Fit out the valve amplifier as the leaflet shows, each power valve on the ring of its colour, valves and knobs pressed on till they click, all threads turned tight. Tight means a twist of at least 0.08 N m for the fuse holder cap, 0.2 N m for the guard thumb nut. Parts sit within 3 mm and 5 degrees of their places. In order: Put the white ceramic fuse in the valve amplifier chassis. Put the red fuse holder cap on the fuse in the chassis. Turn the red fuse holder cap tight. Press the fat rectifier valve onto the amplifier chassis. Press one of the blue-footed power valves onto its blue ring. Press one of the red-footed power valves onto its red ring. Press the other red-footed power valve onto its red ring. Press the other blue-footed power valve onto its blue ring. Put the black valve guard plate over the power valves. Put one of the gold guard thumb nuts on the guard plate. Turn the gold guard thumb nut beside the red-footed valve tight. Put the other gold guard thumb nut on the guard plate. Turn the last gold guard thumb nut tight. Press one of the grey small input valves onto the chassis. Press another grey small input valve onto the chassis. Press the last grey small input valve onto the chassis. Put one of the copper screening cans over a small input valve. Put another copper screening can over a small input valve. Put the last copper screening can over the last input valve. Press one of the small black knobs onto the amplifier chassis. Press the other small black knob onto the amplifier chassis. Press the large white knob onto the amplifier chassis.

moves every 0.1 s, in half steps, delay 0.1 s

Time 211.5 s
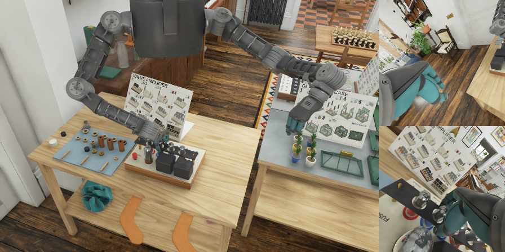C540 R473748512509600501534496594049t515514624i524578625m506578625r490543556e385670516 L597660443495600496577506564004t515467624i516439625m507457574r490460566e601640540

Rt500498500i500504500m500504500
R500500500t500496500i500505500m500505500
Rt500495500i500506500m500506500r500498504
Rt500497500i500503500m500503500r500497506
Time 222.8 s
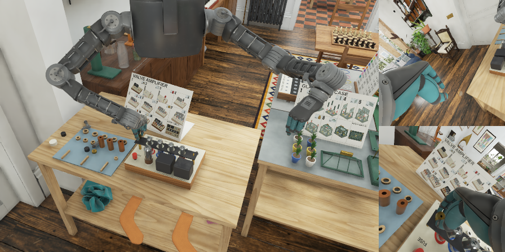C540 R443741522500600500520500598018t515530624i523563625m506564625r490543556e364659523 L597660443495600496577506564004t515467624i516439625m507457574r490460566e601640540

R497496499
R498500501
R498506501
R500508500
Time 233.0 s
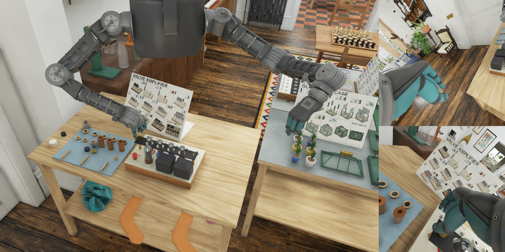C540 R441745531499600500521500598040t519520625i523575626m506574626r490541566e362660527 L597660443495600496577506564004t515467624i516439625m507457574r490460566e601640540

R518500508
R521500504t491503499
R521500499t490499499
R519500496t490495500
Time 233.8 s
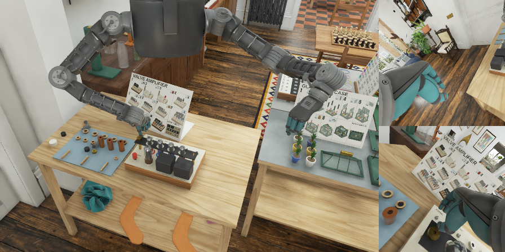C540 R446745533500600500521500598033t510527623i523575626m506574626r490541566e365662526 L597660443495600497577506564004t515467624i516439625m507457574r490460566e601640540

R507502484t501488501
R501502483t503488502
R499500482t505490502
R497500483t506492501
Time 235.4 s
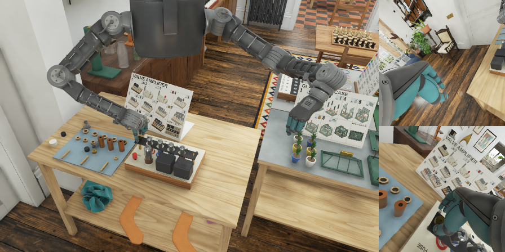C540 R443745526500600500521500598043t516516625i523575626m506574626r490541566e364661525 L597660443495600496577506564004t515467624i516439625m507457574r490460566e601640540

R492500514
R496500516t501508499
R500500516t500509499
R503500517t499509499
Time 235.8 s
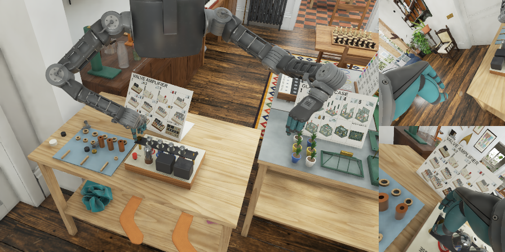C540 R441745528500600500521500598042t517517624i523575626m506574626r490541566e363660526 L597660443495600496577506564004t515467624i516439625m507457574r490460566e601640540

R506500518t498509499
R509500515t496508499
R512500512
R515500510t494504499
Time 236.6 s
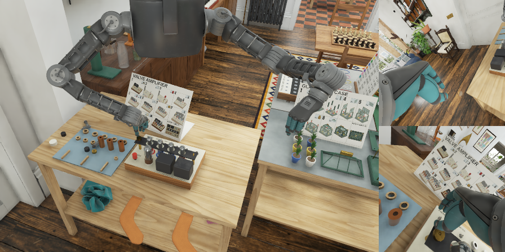C540 R443745533499600500521500598031t518528623i523575626m506574626r490541566e363661527 L597660443495600497577506564004t515467624i516439625m507457574r490460566e601640540

R518500494t491492501
R514502489t493490501
R512502486t495488501
R511502484t498487501
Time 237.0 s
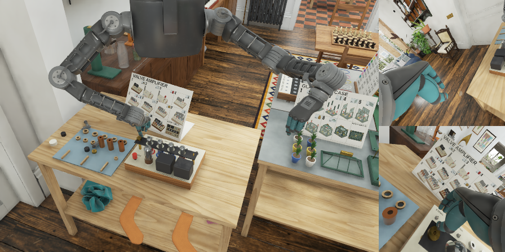C540 R446745533500600500521500598032t511527623i523575626m506574626r490541566e365662526 L597660443495600497577506564004t515467624i516439625m507457574r490460566e601640540

R506500483t500486501
R501500483t502488501
R500500484t504490501
R498500485t506493501
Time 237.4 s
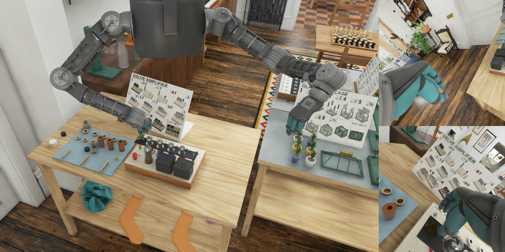C540 R448745530500600500520500598043t508517624i523575626m506574626r490541566e366663525 L597660443495600496577506564004t515467624i516439625m507457574r490460566e601640540

R495500484t507496501
R493500488t507499500
R494500490t505503500
R492500491t504504500
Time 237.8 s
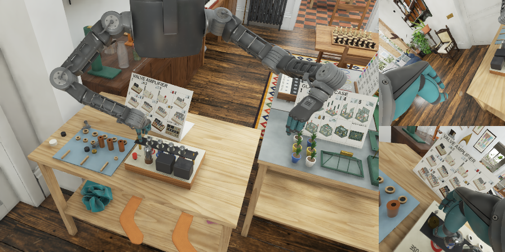C540 R447745527500600500520500598048t514512625i523575626m506574626r490541566e367663524 L597660443495600496577506564004t515467624i516439625m507457574r490460566e601640540

R489500493t504505500
R487500498t503506500
R488502500
R489500502t501506500
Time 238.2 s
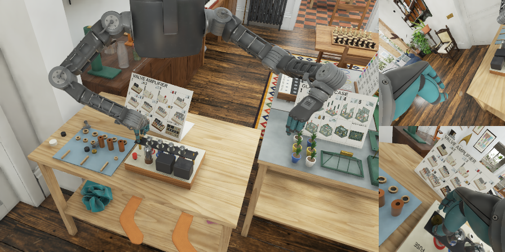C540 R445745526500600500520500598045t516515625i523575626m506574626r490541566e366662524 L597660443495600496577506564004t515467624i516439625m507457574r490460566e601640540

R489500504t501506499
R488500507t501507499
R489502509
R491500512t501508499
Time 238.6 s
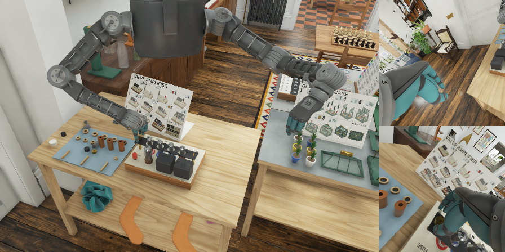C540 R443745526500600500521500598043t515516625i523575626m506574626r490541566e364661525 L597660443495600496577506564004t515467624i516439625m507457574r490460566e601640540

R495500515
R496500516t501509499
R499500517
R501500518t499510499
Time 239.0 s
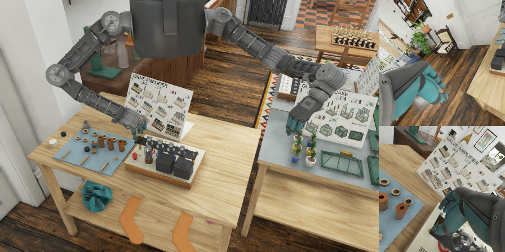C540 R441745528500600500521501598043t517517625i523575626m506574626r490541566e363660526 L597660443495600496577506564004t515467624i516439625m507457574r490460566e601640540

R506500515
R511500514
R513500513t496506499
R513500511t494504499
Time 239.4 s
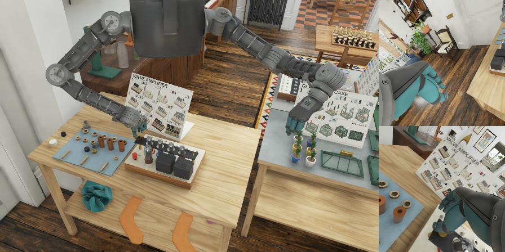C540 R441745531499600500521500598037t520523624i523575626m506574626r490541566e362660527 L597660443495600496577506564004t515467624i516439625m507457574r490460566e601640540

R515500505t493502499
R517500501t492499500
R519500500t491497500
R520500498t490495500
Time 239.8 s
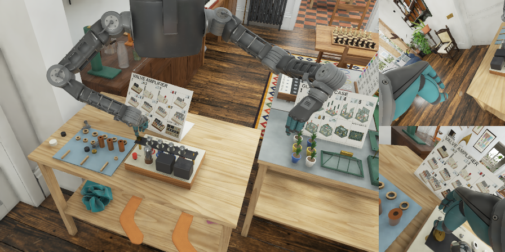C540 R443745533499600500521500598032t519527623i523575626m506574626r490541566e363661527 L597660443495600497577506564004t515467624i516439625m507457574r490460566e601640540

R519500493t490493501
R516500488t492490501
R515500486t494488501
R513500483t495486501
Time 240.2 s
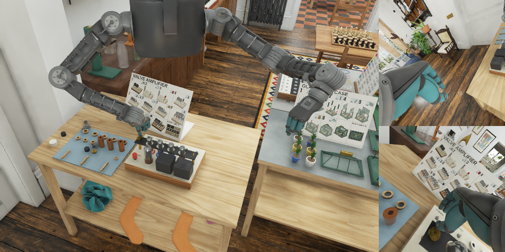C540 R446745533500600500521500598031t514528623i523575626m506574626r490541566e365663526 L597660443495600497577506564004t515467624i516439625m507457574r490460566e601640540

R509502481t495485501
R504502479t497484501
R499500482t502488501
R501500486t504493501
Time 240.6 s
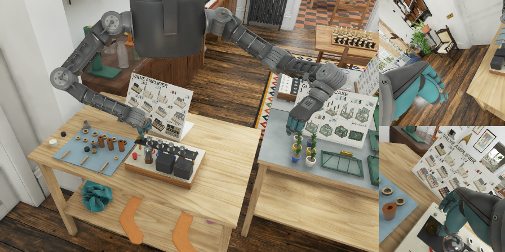C540 R447745530500600500520500598045t507515624i523575626m506574626r490541566e366663525 L597660443495600496577506564004t515467624i516439625m507457574r490460566e601640540

Rt506498501
Rt506501501
Rt504506500
Rt504507500
Rt504508500
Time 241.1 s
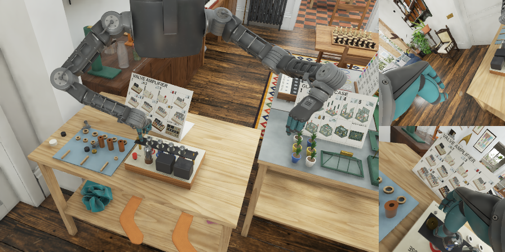C540 R448745528500600500520500598047t512512625i523575626m506574626r490541566e367664525 L597660443495600496577506564004t515467624i516439625m507457574r490460566e601640540

R497500499t504508499
R494500497t505509499
R492500495t505509499
R490500494t505508499
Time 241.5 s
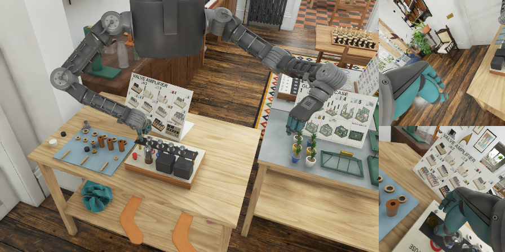C540 R447745527500600500520500598043t513516624i523575626m506574626r490541566e367663524 L597660443495600496577506564004t515467624i516439625m507457574r490460566e601640540

R488498495t505507499
R486500499t506506500
R485500502t506506500
R483500503
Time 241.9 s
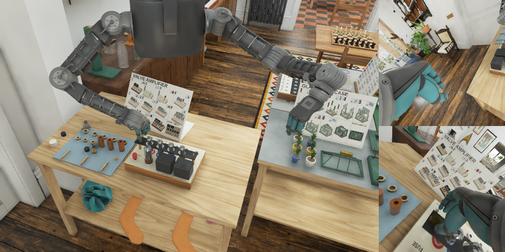C540 R446745526500600500520500598040t513520624i523575626m506574626r490541566e366663524 L597660443495600496577506564004t515467624i516439625m507457574r490460566e601640540

R481502504
R482502508t508505500
R482502513
R480502514t510506499
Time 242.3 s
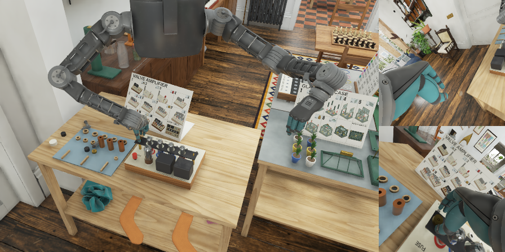C540 R444745525501600499520501598041t511518624i523575626m506574626r490541566e365662525 L597660443495600496577506564004t515467624i516439625m507457574r490460566e601640540

R481502516t511507499
R491500519
R500500516t501505499
R498500513t498504500e496494498
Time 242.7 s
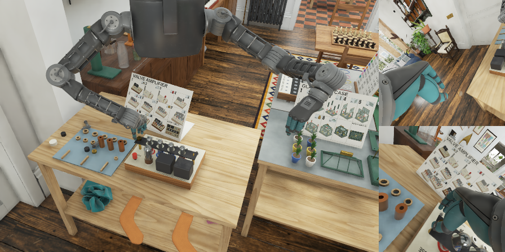C540 R441745528500600500521500598038t523522624i523575626m506574626r490541566e363660527 L597660443495600496577506564004t515467624i516439625m507457574r490460566e601640540

R501500513t495503500
R504500511t494501500
R508500509t494499500
R510500508t493498500
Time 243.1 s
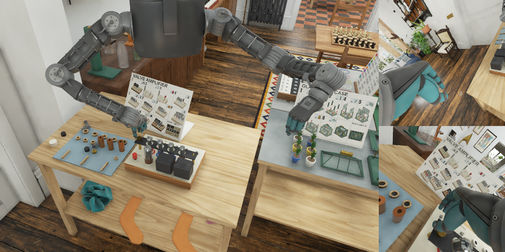C540 R441745531500600500521500598036t521524624i523575626m506574626r490541566e362660526 L597660443495600496577506564004t515467624i516439625m507457574r490460566e601641540

R512500509t492498500
R516500507t491499500
R518500503t490501499
R522500501t489502499
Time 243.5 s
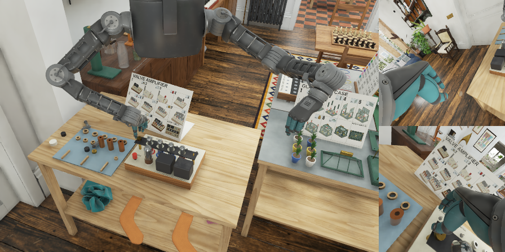C540 R442745532499600500521500598041t521518625i523575626m506574626r490541566e363660527 L597660443495600496577506564004t515467624i516439625m507457574r490460566e601640540

R503500501500500500500t487503499
Rt485504499
Rt485504499
Rt487504499
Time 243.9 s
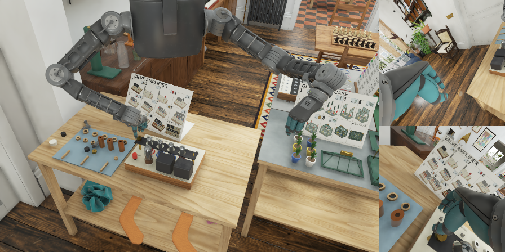C540 R441745532498600500522500597042t518518624i523575626m506574626r490541566e362660527 L597660443495600496577506564004t515467624i516439625m507457574r490460566e601641540

R511500498t487505498
Rt487505498
R511498498t486503498i500501500m500502500
R503492498
R497484495
R501476483
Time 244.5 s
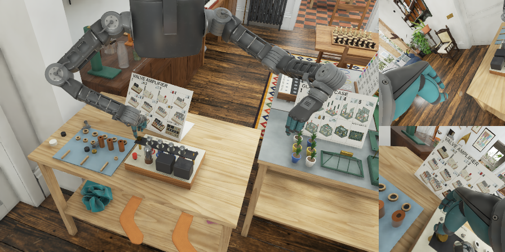C540 R440744533498600500522500597041t514520624i523576626m506576626r490541566e362660527 L597660443495600497577506564004t515467624i516439625m507457574r490460566e601641540

R511474468
R520486451t491497499
R518502448t501496501
R508520467t509496502
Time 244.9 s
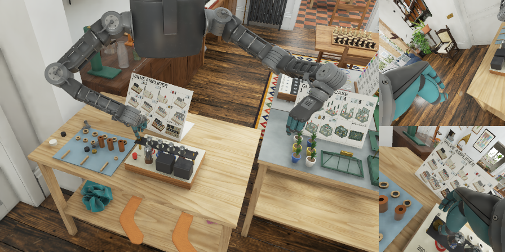C540 R442741525499600500522500598040t504521623i523576626m506576626r490541566e362659525 L597660443495600496577506564004t515467624i516439625m507457574r490460566e601640540

R502526487t510498502
R499518498
Rt503500500
hold
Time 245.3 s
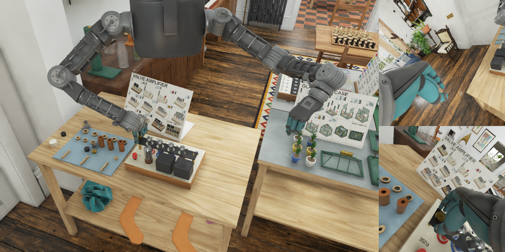C540 R443745522499600500521500598043t514518625i523576626m506576626r490541566e365661524 L597660443495600496577506564004t515467624i516439625m507457574r490460566e601641540

hold
R501502502499498498500t500506500i500494500m500494500
R499504503
Rt500506500i500494500m500494500
Rt500505500i500494500m500494500
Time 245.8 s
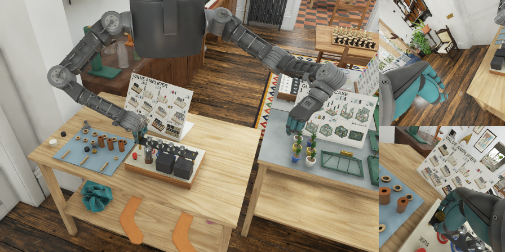C540 R443745523500600500520500598034t515522625i523571626m506572626r490541566e365661524 L597660443495600496577506564004t515467624i516439625m507457574r490460566e601641540

Rt500505500i500494500m500494500
Rt500506500i500494500m500494500
Rt500506500i500493500m500494500
Rt500501499i500498499m500499499
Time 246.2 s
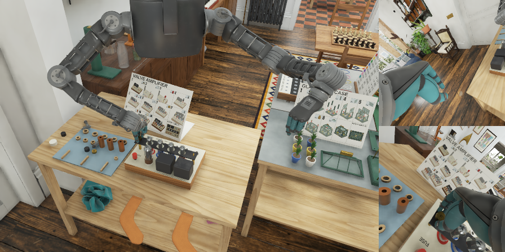C540 R443745523500600500520500598022t515528625i523564626m506565626r490541566e365661524 L597660443495600496577506564004t515467624i516439625m507457574r490460566e601641540

Rt501513496i499494498m500494497r500500499
Rt502525491i498488496m500489495r500500497
R502500499t504533486i498484494m499484493
Rt503531487i498484494r500500497
Rt503531487m499484493r500500497
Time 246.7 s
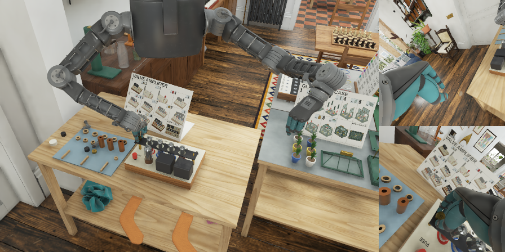C540 R443745523499600500520500598017t515530624i524562625m506563625r490541564e365661524 L597660443495600496577506564004t515467624i516439625m507457574r490460566e601641540

Rt503531487i497484494
Rr500500497
hold
R501500502499508498500r500501497
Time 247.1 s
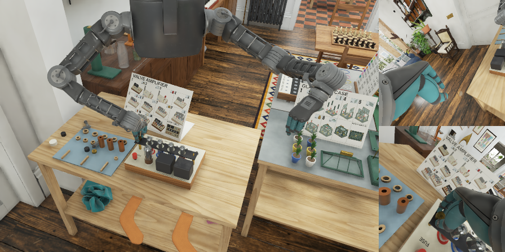C540 R443745523499600500521500598017t516530624i524562625m506563625r490541560e365661524 L597660443495600496577506564004t515467624i516439625m507457574r490460566e601641540

R500500500499524498500
R500500500500538500500
R502500499500542500500r500501498
R502500499500542500500
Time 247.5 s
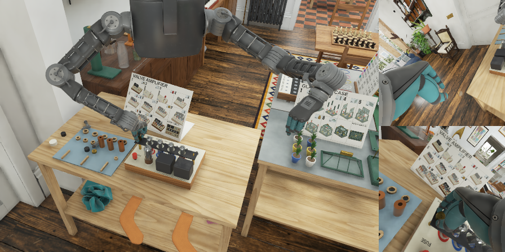C540 R443745523500600500535500594017t513530624i524561625m506563625r490542557e362660526 L597660443495600496577506564004t515467624i516439625m507457574r490460566e601640540

R503500501499542498500
R504500500499536498500t509531487r500501500
R503500498499524498500
R505500497500518500500t513531487
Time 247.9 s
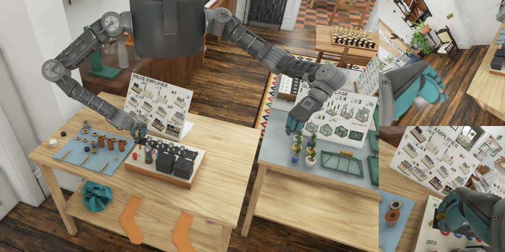C540 R442745523500600500560500580015t509531623i525560625m506563625r490543556e357657531 L597660443495600496577506564004t515467624i516439625m507457574r490460566e601641540

R503500498500514500500
R503500498499514498500
R503500498497514499500t514531486
R503500498498516501500
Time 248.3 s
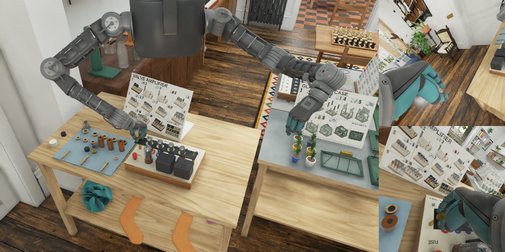C540 R442745523500600500568500573016t509531624i525560625m506563625r490543556e355656533 L597660443495600496577506564004t515467624i516439625m507457574r490460566e601641540

R503500498500516500500
R503500498500514500500t515531487i496485494m499483492
R503500498499514498500
R503500498499516498500
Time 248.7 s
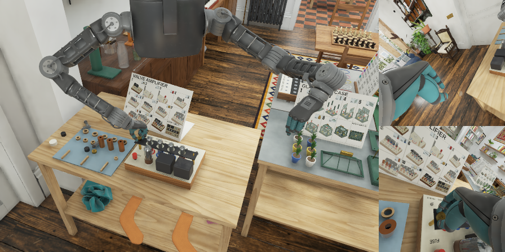C540 R443745523500600500575500566016t510531623i525560625m506563625r490543556e354655534 L597660443495600496577506564004t515467624i516439625m507457574r490460566e601641540

R503500498500516500500t515532487
R503500498498514501500
R502500499500500500500
hold
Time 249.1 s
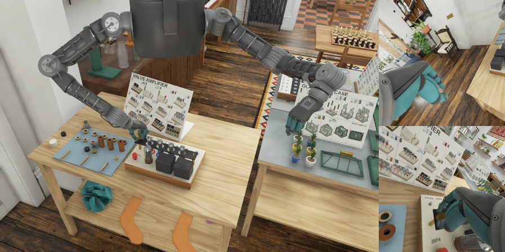C540 R443745523500600500581500558016t512531624i525560625m505563625r490543556e353654536 L597660443495600496577506564004t515467624i516439625m507457574r490460566e601641540

Rt515532486
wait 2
Rt512528489i497486495m500486494
Rt505512497i498494498m500494498
Rt500499500i500501500m500501500
Rt500497500i500503500m500503500
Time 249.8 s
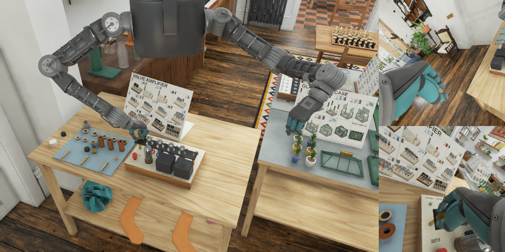C540 R443745523500600500579500561017t513530624i525560625m505563625r490543556e353654535 L597660443495600496577506564004t515467624i516439625m507457574r490460566e601640540

Rt500496500i500505500m500504500
R500500500500500500500t502492500i500510500m500509500r500498504
Rt502492500i499510500m501505500r500499505
Rt502495500i499505500r500499505
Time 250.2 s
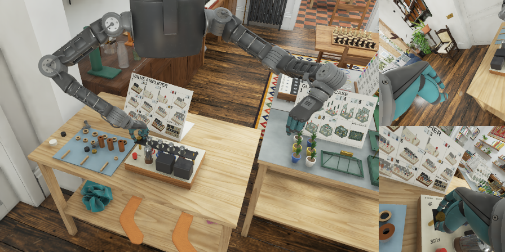C540 R443745523500600500580500561032t514523624i525569625m505571625r490542558e353654535 L597660443495600496577506564004t515467624i516439625m507457574r490460566e601641540

Rt501500500r500499505
Rt500502500i499499500r500499504
Rr500499503
Rr500499502
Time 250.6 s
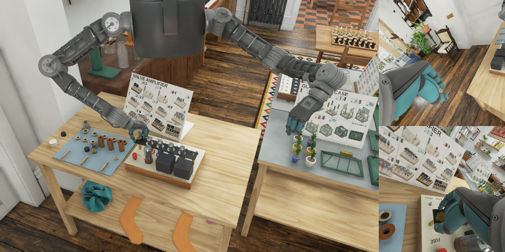C540 R443745523500600500580500561035t515522624i524572625m506571625r490541565e353654535 L597660443495600496577506564004t515467624i516439625m507457574r490460566e601641540

hold
Rr500500501
R499496503
R497490506499500498500
R495474508
R491458505
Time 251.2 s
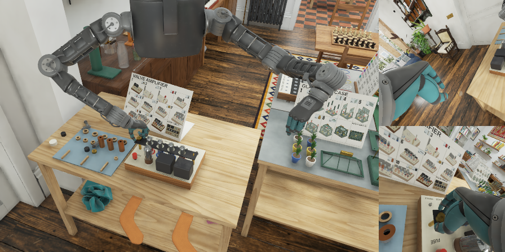C540 R442744524500600500580500560034t515522624i524572625m506571625r490540566e352653536 L597660443495600496577506564004t515467624i516439625m507457574r490460566e601641540

R474456499500502500500
R453466500500506500500
R424492501500508500500
R401518501500510500500
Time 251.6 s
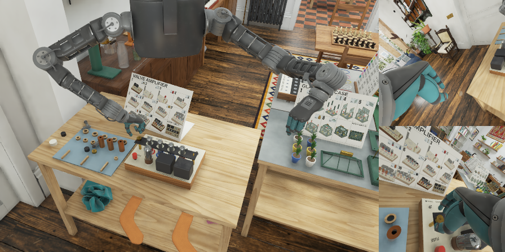C540 R437736524501600500581500559034t515522624i524572625m506571625r490540566e347645538 L597660443495600496577506564004t515467624i516439625m507457574r490460566e601640540

R382538500500510500500
R375548502500512500500
R374552500500512500500
R373552498500512500500
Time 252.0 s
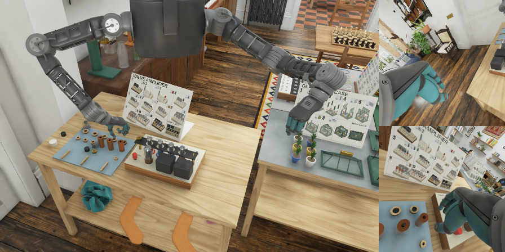C540 R414742524501600500585499553034t515522624i524572625m506571625r490540566e341633545 L597660443495600496577506564004t515467624i516439625m507457574r490460566e601641540

R379554500498512501500
R386556500498510501500
R409558500498508501500
R434554499500506500500
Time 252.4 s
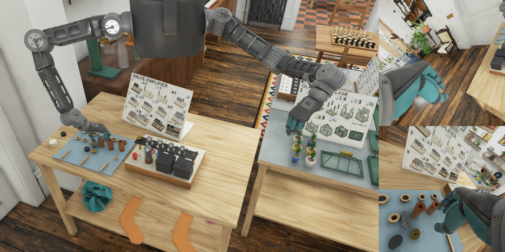C540 R389754524501600499589499545034t515522624i524572625m506571625r490540566e340630548 L597660443495600496577506564004t515467624i516439625m507457574r490460566e601641540

R463546501
R484534500
R496518500
R498506501
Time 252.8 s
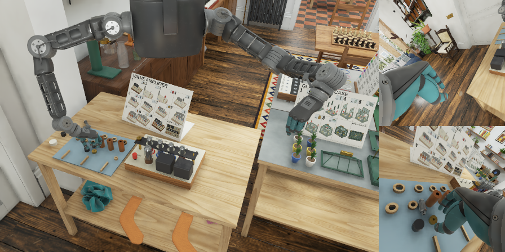C540 R380764524502600500591499542034t515522624i524572625m506571625r490540566e341637547 L597660443495600496577506564004t515467624i516439625m507457574r490460566e601641540

hold
hold
R501506502t500497500i500503500m501503500
R501512502501502502500
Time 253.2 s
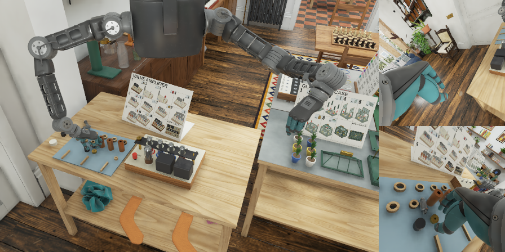C540 R379764524501600499590499543034t515522624i524572625m506571625r490540566e342637547 L597660443495600496577506564004t515467624i516439625m507457574r490460566e601641540

R502518503
R503524505m500501500
R502528503
R501528502
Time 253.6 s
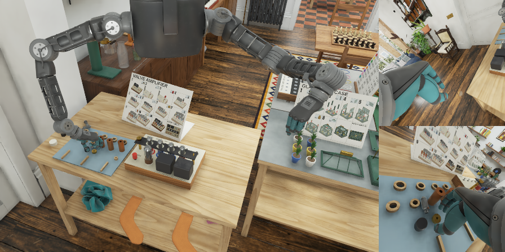C540 R380768525500600500591500542040t515519624i524574625m507574625r490540566e343640547 L597660443495600496577506564004t515467624i516439625m507457574r490460566e601641540

R502520499
R500514500
hold
hold
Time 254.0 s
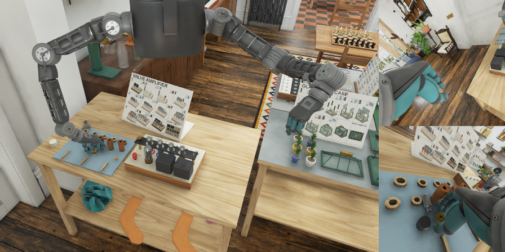C540 R380772525501600500591500542040t515519624i524574625m507574625r490540566e344644547 L597660443495600496577506564004t515467624i516439625m507457574r490460566e601640540

hold
R500500500t500505500i500495500m500495500
hold
Rt500505500i500495500m500495500
Rt500504500i500495500m500495500
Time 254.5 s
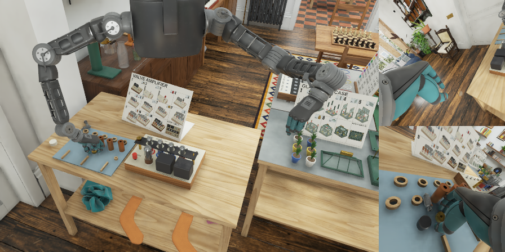C540 R380773525500600500591500542033t515523624i524571625m507571625r490540566e344645547 L597660443495600496577506564004t515467624i516439625m507457574r490460566e601641540

Rt500504500i500495500m500495500
Rt500504500i500495500m500495500
Rt500504500i500495500m500495500
Rt500499500i500495500m500499500
